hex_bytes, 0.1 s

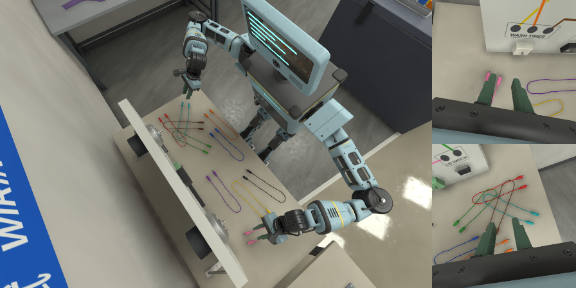R -166 879 642, -36 91 -21, -51 0 86, 30. L 178 953 -39, -54 81 -23, -40 -1 92, 30. Base. Camera 1133, -1 93 37, 100 1 0

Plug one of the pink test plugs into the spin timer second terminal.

800800800800800800BA176576489D7C185384ABB1800800800
